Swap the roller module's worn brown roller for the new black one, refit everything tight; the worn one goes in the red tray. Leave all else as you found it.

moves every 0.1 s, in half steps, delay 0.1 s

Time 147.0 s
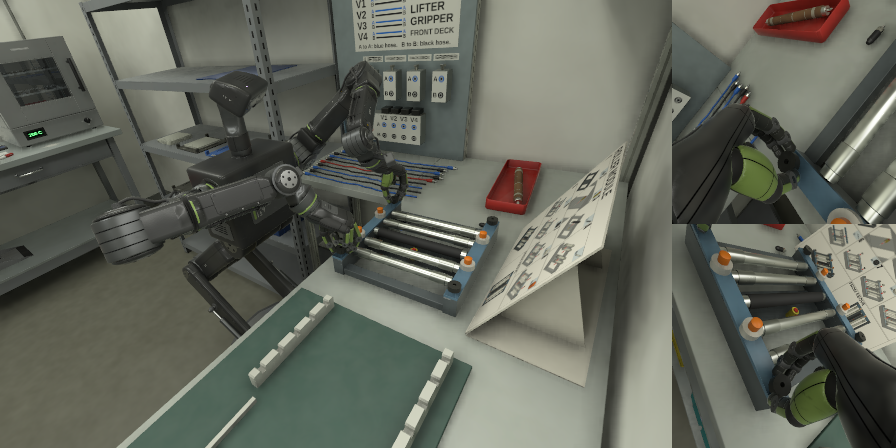C532 R488619421500600500600500503019t515530624i524563625m507564625r490540563l479539557e403568374 L527619477500600501417500445019t515470624i524437625m507436625r490459563l479460557e514545534

R499498502500576500500r500500497l500500498 L499498502499560502500t501486496l501499498
R501498503498594499500r500500497l500500498 L499498502499576502500r500500497l500500498
R502498501500604500500i498493498m499492497l500500498e577438559 L499498502500582500500i499507498l500500498e511526583
R500498500500610500500t502517495i498492498r500501498l500501498 L499498502498586499500t499486496r500499497l500500498
R500498500497612501500t503519494i498491497m499491496 L499500502498588499500t499484495i499508497l500499498
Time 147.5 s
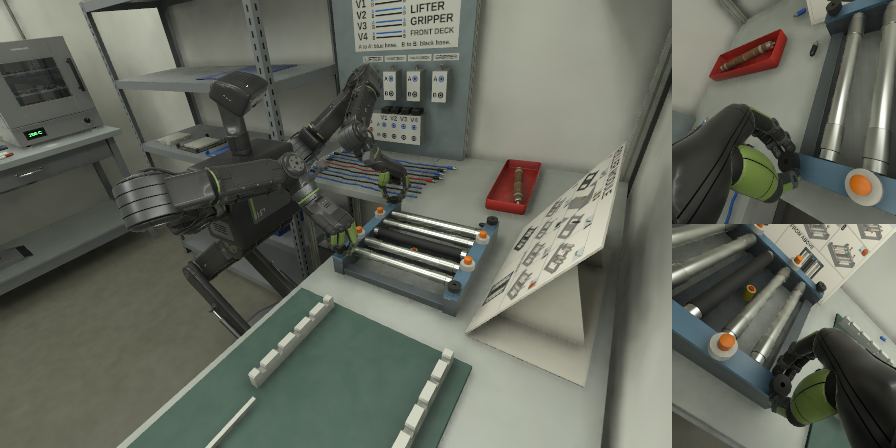C532 R488619421500600500580500439018t514530624i524563625m507565625r491540559l479540553e414556383 L527618477500600501400500496018t516470624i524438625m505436625r490460559l479460554e516549548

R501498498497612501500t503520493m500490496l500501499e582470575 L500500500499588502500t499482494m500509497e506558591
R499496497500610500500r499501499l500501499 L500500500499586502500t499480493i499509497r499499498l500499499
R498496499500610500500 L499500502500586500500
R499498497500610500500r499501499l500501499e559504551 L500500500500588500500
R499496497498610499500 L500500500499588502500t498481494r500499499
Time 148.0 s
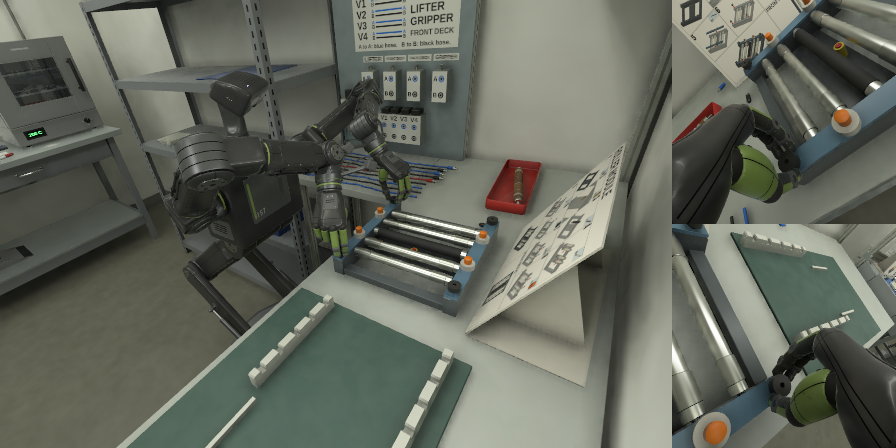C532 R488619421500600500488500401018t515530624i524562625m507564625r490541557l478541551e435550401 L527618477500600500429500571017t516470624i524438625m505437625r490458556l478458551e518565570

R498496499498610499500 L500500500499586502500
R498496499500610500500i499491497r500502499 L500500500499586502500
R496498498501610498500e521518507 L500500500499588502500
R496498498501610498500 L500500500499588502500
R498496499500610500500 L500500500500588500500
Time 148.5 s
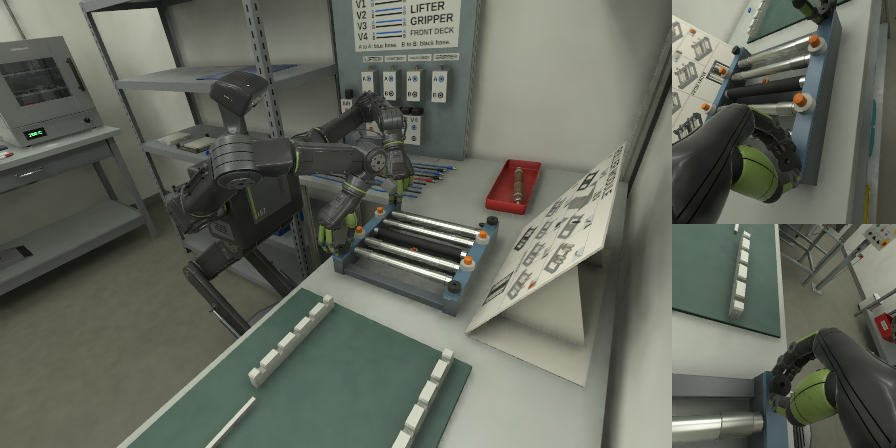C532 R488619421500600500408500460018t515530624i524562625m507564625r490543556l478542551e445554407 L527618477501600500504500600017t516470624i525438625m505437625r490457556l478458551e520576575

R498498499500608500500 L501500498500588500500
R498498499499608497500e473512456 L499500497501588503500
R497498501499610497500e458520437 L499500497501588503500
R497498501501610498500 L499500497502588501500
R497498501501610498500 L498500499502588501500
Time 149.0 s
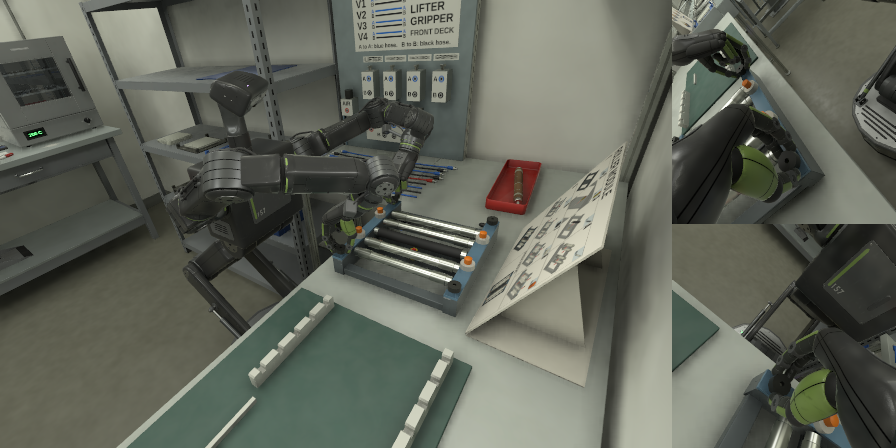C532 R489619421500600499419500559018t515531624i525563625m507564625r490543556l478542551e440559397 L527618477501600499576500565017t516469624i525438625m505437625r490457556l478458551e528579561

R497498501500610500500e421490449 L498500499502588501500e518496419
R497498501500610500500 L498500499502588501500
R497498501501610498500e407492458 L496500498502588501500e505486421
R497498501499610497500e403494465 L496500498502588501500
R499498502501608498500 L496498498503586499500e495482432
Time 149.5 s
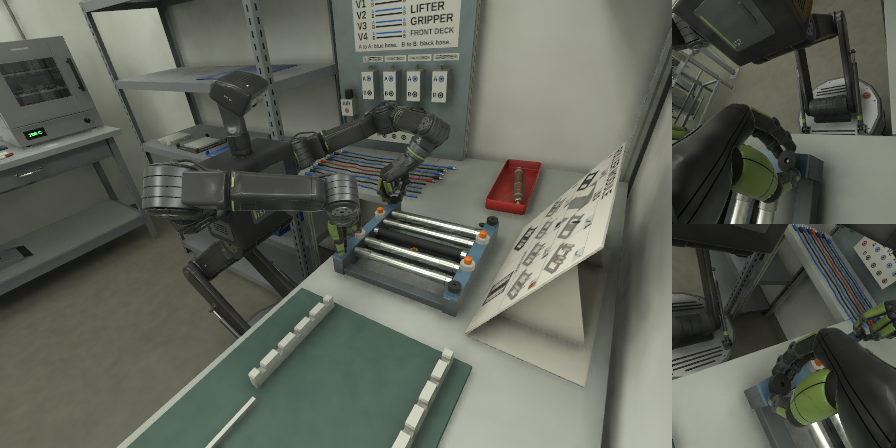C532 R488619421499600500509500600018t514530624i525562625m507564625r490543556l478542551e418556385 L528618477500600499599500489017t515469624i525438625m505437625r490457556l478458551e532578541

R500498500501576498500e444472504 L498498499502562501500e491476452
R500496500501534498500t507520494 L497498501502528501500
hold
hold
Rt509520494i497491497
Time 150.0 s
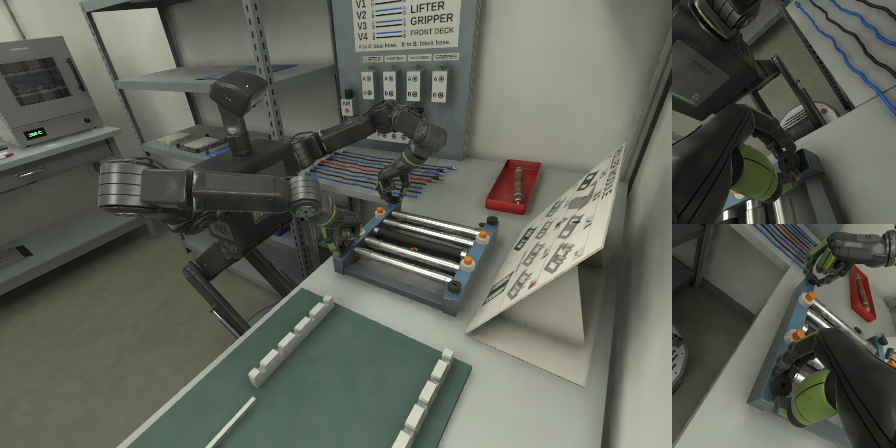C532 R488619421500600501560499580017t511531624i525562625m507564625r490543556l478542551e405552383 L528618477500600499585500447017t515469624i525438625m505437625r490457556l478458551e531574532

hold
L497498501500498500500t499488496i498506498m501506497
L497498501500492500500t500497499i500501499m500501499
Rt510520494 L497498501500476500500t500501500i500498500m500498500
L498498499500444500500t500503500i500496500m499497500
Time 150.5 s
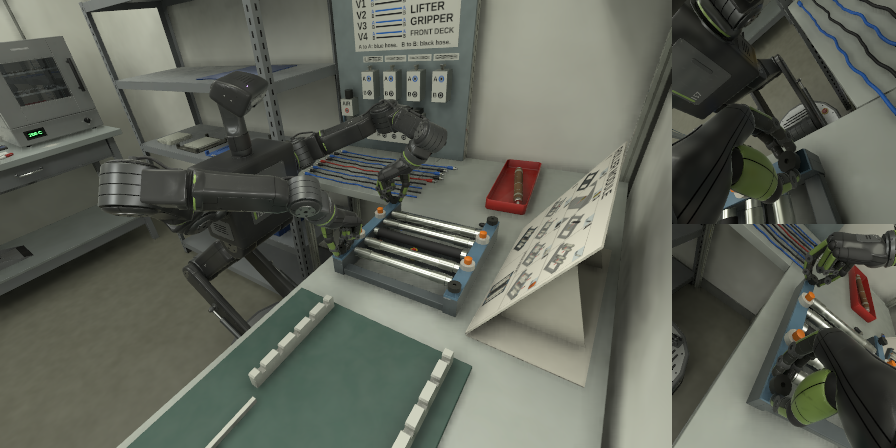C532 R488619421500600501560499580017t512531624i524562625m507564625r490543556l478542551e405552383 L528618477500600500586500450018t515470624i525437625m506436625r490457556l478458551e531574532

L498500499500416500500t500506500i500493500m500494500r500500501l500500501e499498558
L499500502500406500500t500507500i499493500r500500503
L498498504500416500500t500504500i499496500m501496500r500501504l501502505
L499496502500452500500r500502507l500501503
Lr500501504l501503504
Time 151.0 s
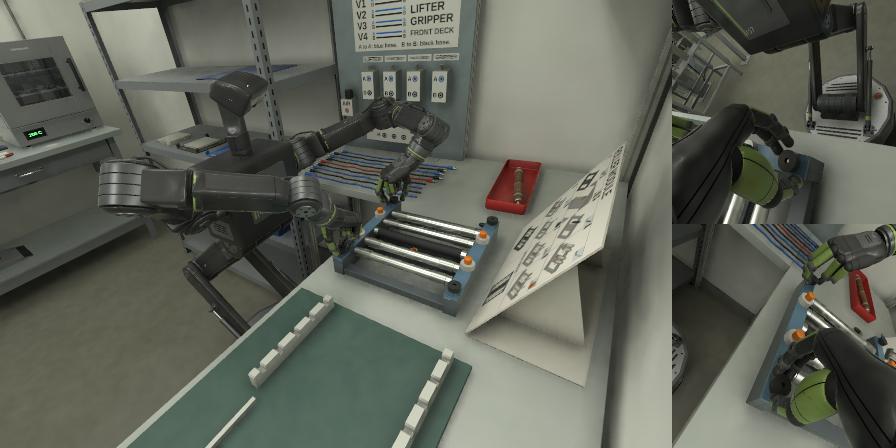C532 R488619421500600501560499580018t513531624i524562625m507564625r490543556l478542551e405552383 L527619477500600500599500516033t515477624i524429625m506430625r490458559l478459553e530575547

L498498499498498499500r500499503l501502503
Lr500500502
Lr500500502l500500502
Rt510520493m499490496
Lt500498500i500501500m500502500r500501502l500499502
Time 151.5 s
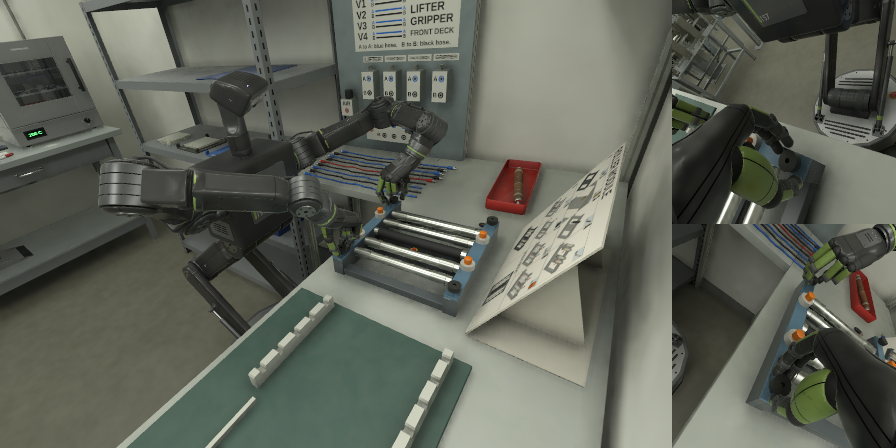C532 R488619421500600501560499580018t514531624i524562625m507564625r490543556l478542551e406552383 L527618477500600500597500523033t515477624i524429625m506429625r490459564l479462558e530575549

Lt500496500i500504500m500505500
Lt500496500
Lt500496500i500504500m500505500
Lt500496500i500504500m500505500
Li500504500m500505500
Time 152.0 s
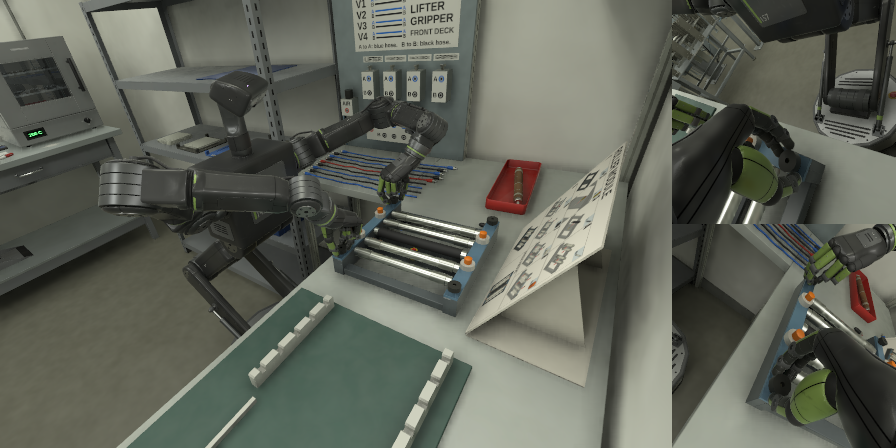C532 R488619421500600501560499580018t515531624i524562625m506564625r490543556l478542551e406552383 L527618477500600499597500523025t515473624i524433625m506434625r490460566l479461560e530575549

Lt500496500i500504500m500499500
Lt501496499i499501500m500502499r500500499l500500499
Lt501488496i499504498m500506497r500500497l500500497
Lt501487496i499505498m500508497l501500497
L497498501500502500500t501487496i499507498r500500497
L497498501500532500500t501488497r500500497l501499497e502492471
L497498501500572500500r500500497
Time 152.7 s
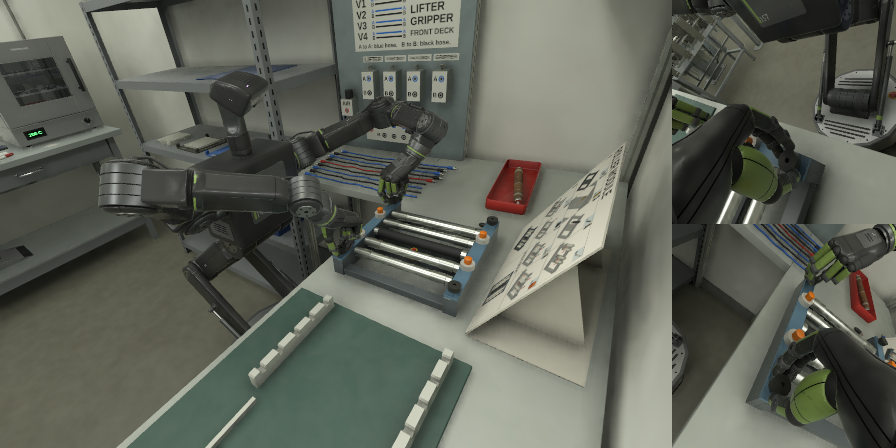C532 R488619421500600501560499580017t515531624i524562625m506564625r490543556l478542551e406552383 L527619477500600499597500522019t515470624i524435625m506437625r490460563l479461557e530575549

R500498500 L497498501500596500500t501487496m500507497r500500497l500500498e506498420
L499498502500602500500t500486496r500500497l500500498
L499496502503574499500t499487497m500506498l500500498
Ri497489496 L499496502503532499500t498486496m500507498r500499498l500499498
Lt497484495i499508498m500508497l500499498
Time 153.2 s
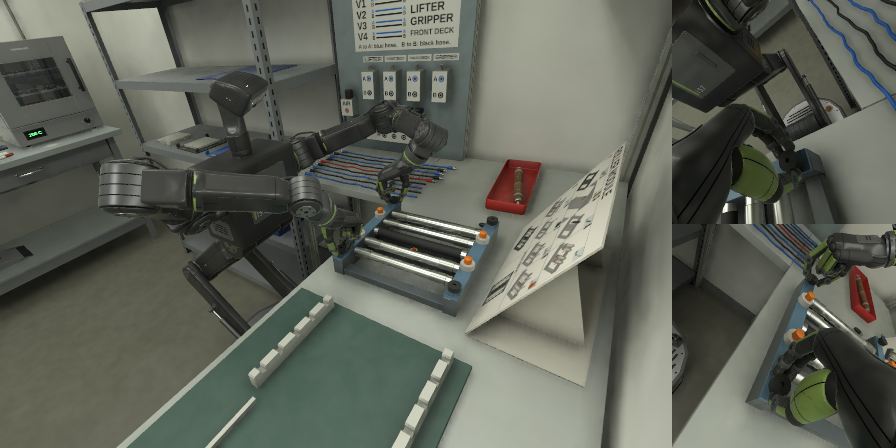C532 R488619421500600501560499580017t515531624i524563625m506564625r490543556l478542551e406552383 L527619476500600500587500450019t518470624i523436625m506437625r490460559l479460553e531575532

Lt497482494i499509498m500509497r500499498
Rt507518495i498490497m500492497 Lt497484495i499508498
Rt503508498i499495499m500496499 Lt499493498i500503499m500504499r499500500
Rt500499500i500501500m500501500e500506496 Lt500501500i500499500m500499500r500500501l500500501
Rt500498500i500503500m500503500 Lt500503500i500497500m500497500
Rt501496500i500505500m500504500 Lt500504500i500495500m500495500
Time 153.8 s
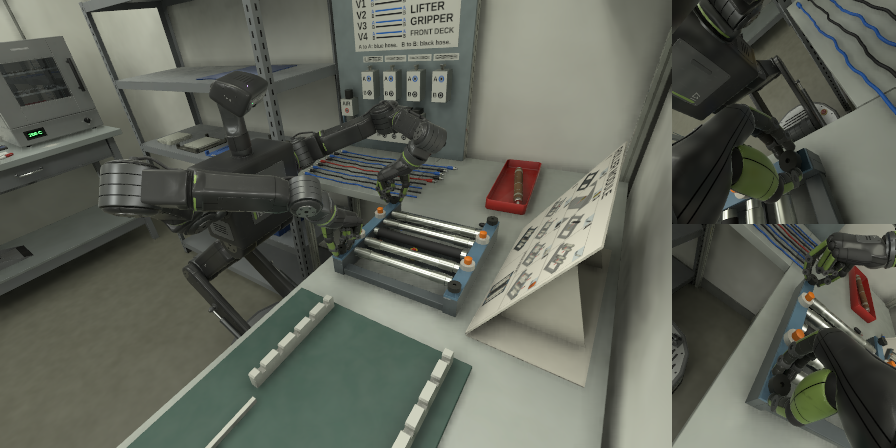C532 R488619421500600501560499580019t515529624i524563625m506564625r490543556l478542551e406553383 L527618476500600500585500447020t518471624i524436625m506437626r490459557l478459552e531575531

R499498502t501489500i500511500m500511500r500499502l500499501 Lt499510500i500489500m500488500r500500502l500500502
Rt500489500i499510500m500509500r500498506l501498505 Lt498509500i500492500r500500504l500500503
Rt500493500i499506500r500499504l500498504 Lt498506500m500494500r500501503l500500503
Rt500498500r500497504l501498504 Lt498502500i500499500l500500503
Rr500498504l500499504 Lr500500502l501502503
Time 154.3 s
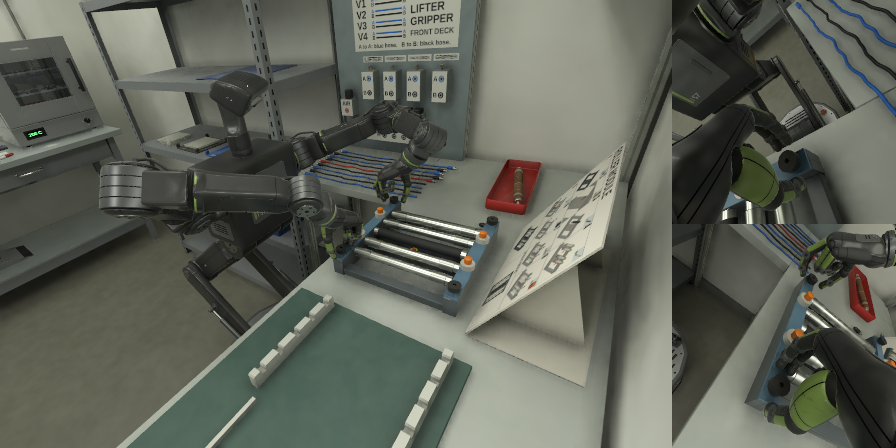C532 R488619421500600501560499580042t515518625i524575625m506575625r490541560l478540554e406553383 L528618477500600500585500447041t516481624i524425625m506424626r491459561l478459555e531574531

Lr500500502l501502503
R497496501l500501503e500506496 Ll501501503e497494501
R497494501r500500502l501500502e499510493 L499496502r499500502
R497480501500490500500e506510494 L497478501l500500501e492476498
R497458501500474500500r500501501 L498458504r500500502e481452497
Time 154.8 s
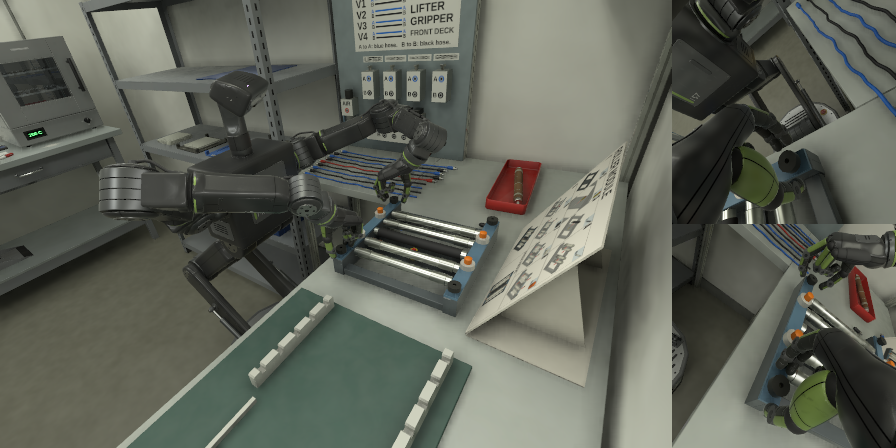C532 R488618421500600501560499580042t515518625i523575625m506575625r490539565l478539559e405554382 L528618477500600500585500447042t515482624i524425625m506425626r490460564l479461559e531574531

R493440501500454500500r500501501 L498438508r500500502e469428499
R485428499500440500500 L497428514e454410498
R480428499500436500500 L497426519e443404497
R482436500500442500500 L497434519e435410490
R488458501499460502500 L498456512498500499500e449438489
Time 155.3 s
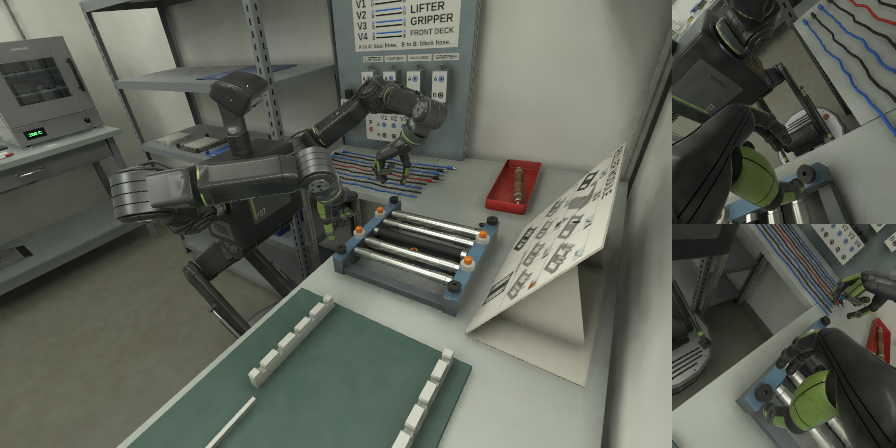C532 R486603421501600501521499598042t515518625i523575625m506575625r490540566l479539560e411556382 L527603479500600500585500447042t515482624i524425625m506425626r490460566l479461560e521554531

R493482501 L499480506e477474492
hold
R499500502500500500500
hold
R497498501
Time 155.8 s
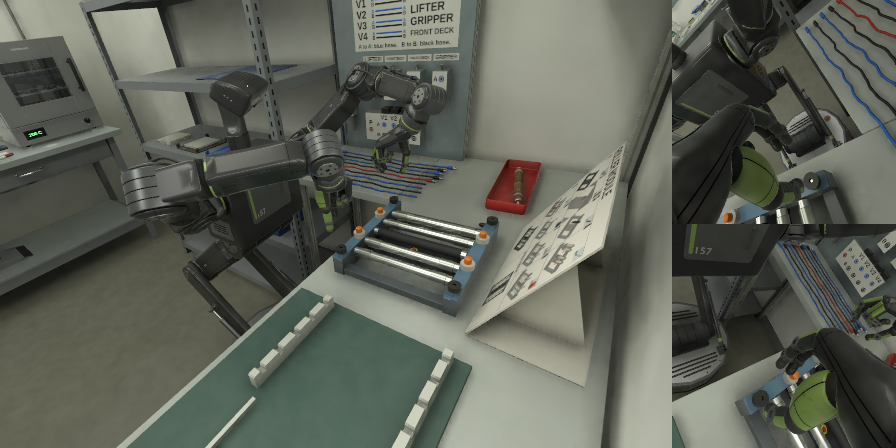C532 R484598421500600500504500600042t515518625i523575625m506575625r490540566l479539560e414555384 L527597481500600500585500447042t515482624i524425625m506425626r490460566l479461560e514545530

hold
R497496501 L496498503
hold
hold
hold
hold
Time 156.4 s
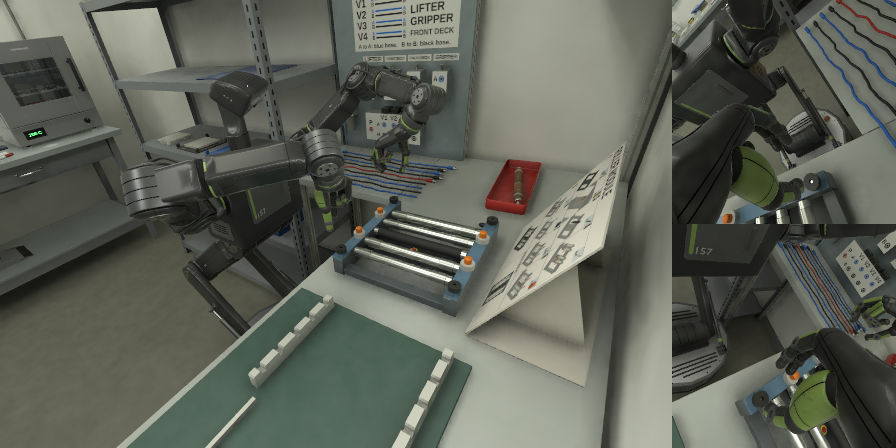C532 R484597421500600500504500600042t515518625i523575625m506575625r490540566l479539560e414555384 L527597481500600500585500447042t515482624i524425625m506425626r490460566l479461560e514545530

hold
hold
hold
hold
hold
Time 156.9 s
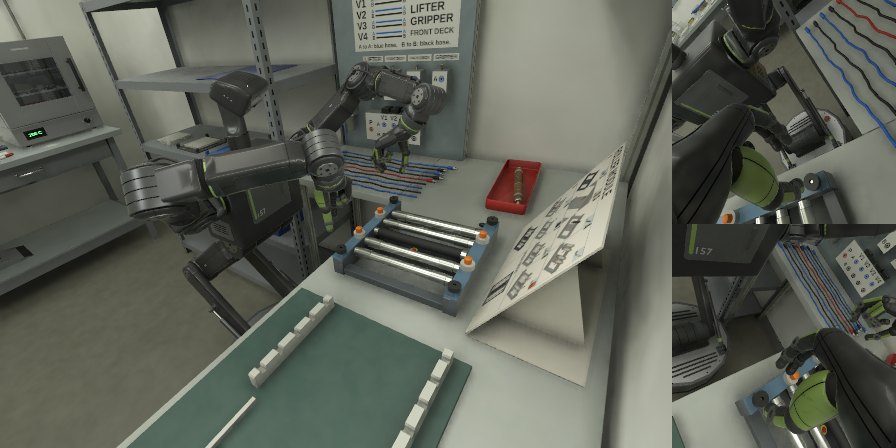C532 R484597421500600500504500600042t515518625i523575625m506575625r490540566l479539560e414555384 L527597481500600500585500447042t515482624i524425625m506425626r490460566l479461560e514545530

done
